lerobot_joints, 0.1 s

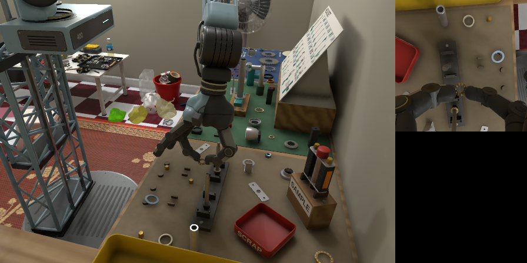R joints -17 70 -61 110 69 47 119, 576 -329 896, -11 -19 -98, -96 29 5, 13, tips 0 -20 158, 30 109 168, 0 16 161, -30 106 170. Torso joints 620. Base. Camera 634 -916 1359, -10 84 -54, 99 12 0
{"j1.pos": -17.5, "j2.pos": 70.1, "j3.pos": -60.6, "j4.pos": 110.4, "j5.pos": 69.0, "j6.pos": 46.5, "j7.pos": 118.6, "grip.pos": 8, "thumb_x.pos": 0.0, "thumb_y.pos": -20.1, "thumb_z.pos": 157.7, "index_x.pos": 30.3, "index_y.pos": 109.1, "index_z.pos": 168.5, "middle_x.pos": 0.0, "middle_y.pos": 15.8, "middle_z.pos": 160.5, "ring_x.pos": -30.3, "ring_y.pos": 106.1, "ring_z.pos": 170.2, "t1.pos": 620.3, "forward.pos": 0.0, "left.pos": 0.0, "turn_left.pos": 0.0}

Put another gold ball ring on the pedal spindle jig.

{"j1.pos": -15.8, "j2.pos": 70.7, "j3.pos": -61.6, "j4.pos": 106.5, "j5.pos": 67.0, "j6.pos": 48.5, "j7.pos": 121.3, "grip.pos": 0, "thumb_x.pos": 0.0, "thumb_y.pos": -16.3, "thumb_z.pos": 155.8, "index_x.pos": 30.3, "index_y.pos": 101.4, "index_z.pos": 173.3, "middle_x.pos": 0.0, "middle_y.pos": 10.7, "middle_z.pos": 158.3, "ring_x.pos": -30.3, "ring_y.pos": 102.2, "ring_z.pos": 172.5, "t1.pos": 620.3, "forward.pos": 0.0, "left.pos": 0.0, "turn_left.pos": 0.0}
